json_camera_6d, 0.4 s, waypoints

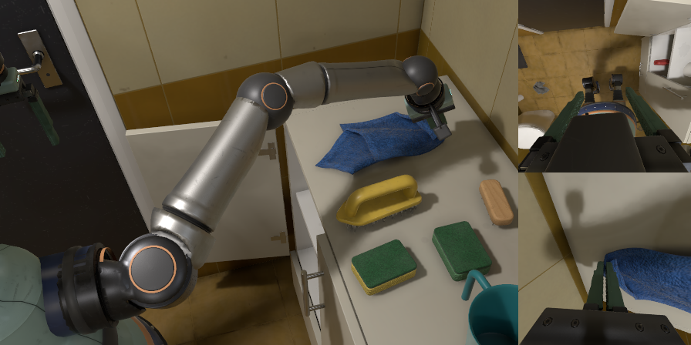R 373 -92 1110, 45 32 83, -88 31 36, 4. L -393 -49 911, 11 66 74, 97 -23 6, 80. Camera 1686, -11 -66 -74
{"right": {"position": [0.373, -0.092, 1.110], "rotation": [0.144, 0.894, -0.425, -0.880, 0.312, 0.357], "gripper": 0.004}, "left": {"position": [-0.393, -0.049, 0.911], "rotation": [-0.210, -0.715, 0.667, 0.972, -0.227, 0.062], "gripper": 0.080}}

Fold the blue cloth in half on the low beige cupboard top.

{"right": {"position": [0.375, -0.092, 1.111], "rotation": [0.145, 0.893, -0.426, -0.880, 0.313, 0.357], "gripper": 0.017}, "left": {"position": [-0.392, -0.049, 0.911], "rotation": [-0.209, -0.715, 0.668, 0.972, -0.227, 0.061], "gripper": 0.080}}
